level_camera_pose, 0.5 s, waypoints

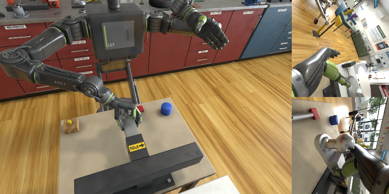R -40 563 395, 26 78 -57, 90 2 44, 43, tips 24 17 124, 25 76 126, 8 74 126, -10 43 56, -22 41 51. L 246 238 562, -5 10 -99, -94 -33 1, 96, tips 15 12 123, 21 -106 124, 4 -106 125, -13 -107 122, -28 -104 102. Base. Camera 1427, 3 70 71, 100 -5 0
R490641349526578443590502544043t500500500i500500500m500500500r500500500l500500500 L562559391495510401406467501096t500500500i500500500m500500500r500500500l500500500 B500500500

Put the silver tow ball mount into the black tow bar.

R493639341526578443590502544028t497548479i496474493m498476490l501500501
